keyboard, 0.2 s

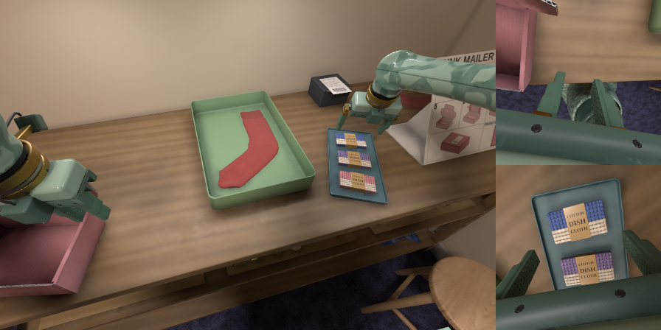R 333 429 528, 5 97 25, 99 -1 -16, 108. L -265 335 189, 9 99 14, 99 -10 5, 34. Base. Head -11 48. Camera 1319, 0 75 66, 100 0 0

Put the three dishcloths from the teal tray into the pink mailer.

R> d3 f21 w15
